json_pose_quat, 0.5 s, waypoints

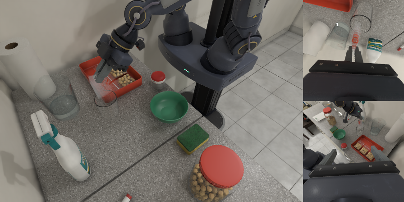R 293 -157 334, 56 59 -58, 74 -67 2, 110. L 600 72 193, 64 -16 -75, 2 98 -20, 7. Camera 712 517 579, -37 -53 -77, -80 59 -2
{"right": {"position": [0.293, -0.157, 0.334], "rotation": [0.178, -0.812, -0.363, -0.421], "gripper": 0.110}, "left": {"position": [0.600, 0.072, 0.193], "rotation": [0.341, -0.026, 0.935, -0.096], "gripper": 0.007}}

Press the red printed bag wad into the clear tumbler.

{"right": {"rotation": [0.178, -0.811, -0.363, -0.422]}, "left": {"position": [0.602, 0.069, 0.194], "rotation": [0.358, 0.046, 0.932, -0.017], "gripper": 0.008}}
